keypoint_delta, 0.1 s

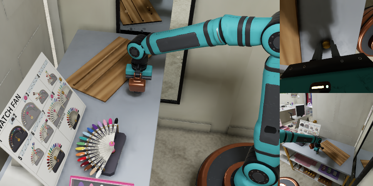R 23 953 1112, 0 100 0, 100 0 -8, 25. Camera 1729, 2 66 75, 100 -3 0

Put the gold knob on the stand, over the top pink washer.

R500500500525500498475500502
